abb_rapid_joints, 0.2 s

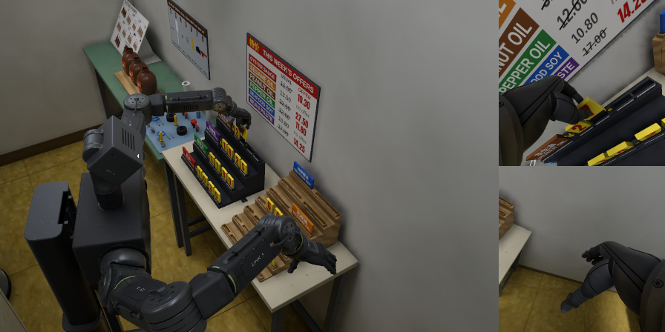R joints -29 134 41 109 98 -56 53, 528 -226 406, 0 0 -100, 100 0 0, 81, tips 13 -10 103, 18 89 104, 3 90 105, -11 90 102, -24 88 86. L joints 112 88 -114 88 75 -53 27, 500 574 238, 2 1 -100, -93 -36 -2, 0, tips 13 -32 104, 14 -50 105, 5 -37 59, -8 -34 52, -18 -34 47. Torso joints 741. Base. Camera 251 -849 1344, 14 73 -67, 98 -19 0
T_ROB_R: MoveAbsJ [-28.5,134.0,40.8,109.1,97.6,-55.8,53.4], vmax, fine, tool0;
T_ROB_R: g_MoveTo 80.6;
T_ROB_R: Set_thumb [12.5,-10.3,103.3];
T_ROB_R: Set_index [17.7,89.0,104.3];
T_ROB_R: Set_middle [3.3,89.6,105.3];
T_ROB_R: Set_ring [-10.5,89.9,102.2];
T_ROB_R: Set_little [-23.7,87.8,85.8];
T_ROB_L: MoveAbsJ [112.2,88.1,-114.3,87.8,74.7,-52.5,26.7], vmax, fine, tool0;
T_ROB_L: g_MoveTo 0.0;
T_ROB_L: Set_thumb [12.9,-32.3,104.1];
T_ROB_L: Set_index [13.7,-49.9,105.3];
T_ROB_L: Set_middle [5.4,-37.1,58.9];
T_ROB_L: Set_ring [-8.2,-33.7,52.4];
T_ROB_L: Set_little [-17.9,-33.8,47.0];
Set_torso [741.1];
Set_base [0.0,0.0,0.0];

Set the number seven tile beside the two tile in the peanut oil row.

T_ROB_L: MoveAbsJ [110.7,88.1,-115.1,87.1,74.4,-50.1,26.9], vmax, fine, tool0;
T_ROB_L: Set_thumb [12.9,-34.9,103.5];
T_ROB_L: Set_index [14.1,-47.0,104.6];
T_ROB_L: Set_middle [5.4,-37.0,59.3];
T_ROB_L: Set_ring [-8.2,-33.8,52.8];
T_ROB_L: Set_little [-17.7,-33.8,46.9];
Set_base [-0.1,0.1,0.0];
